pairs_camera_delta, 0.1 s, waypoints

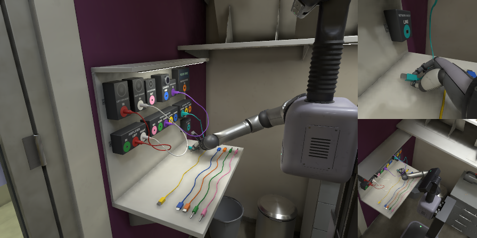R 74 165 1210, -66 53 53, 45 -29 85, 2, tips 6 30 103, 15 50 105, 6 38 52, -8 36 47. Base. Camera 534, -4 -95 -30

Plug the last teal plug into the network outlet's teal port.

position x=+2 y=+5 z=+1 rotation rx=-1.0 ry=+0.2 rz=-0.3 grip=+5 thumb thumb_x=-1 thumb_y=-5 thumb_z=-1 index index_x=+0 index_y=+4 index_z=-1 middle middle_x=+0 middle_y=+0 middle_z=+0 ring ring_x=+0 ring_y=+0 ring_z=+0 | base forward=+0 left=+0 turn_left=+0.0
